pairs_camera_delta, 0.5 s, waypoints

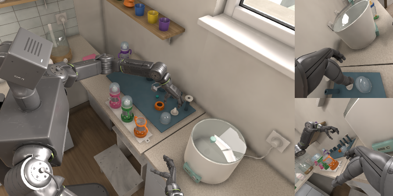R 53 299 1020, -74 -41 53, 67 -51 54, 76, tips 13 -5 105, 18 83 105, 3 84 105, -10 84 102, -24 84 88. L 128 31 1162, -6 70 71, -94 -28 19, 56, tips 13 -5 105, 20 -75 106, 5 -74 105, -8 -34 55, -18 -33 50. Base. Camera 1028, 5 -69 -72

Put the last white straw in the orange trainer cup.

R: position x=+0 y=+0 z=+0 grip=-1 thumb thumb_x=+0 thumb_y=+0 thumb_z=+0 middle middle_x=+0 middle_y=+1 middle_z=+0 ring ring_x=+0 ring_y=+0 ring_z=+0 little little_x=+0 little_y=+0 little_z=+0 | L: position x=+100 y=-45 z=+95 rotation rx=+2.2 ry=-24.1 rz=-25.4 grip=+1 thumb thumb_x=+0 thumb_y=+1 thumb_z=+0 index index_x=+0 index_y=+1 index_z=+0 middle middle_x=+0 middle_y=-1 middle_z=+0 ring ring_x=+0 ring_y=+0 ring_z=-1 little little_x=+0 little_y=+0 little_z=+0 | base forward=+0 left=+0 turn_left=+0.0
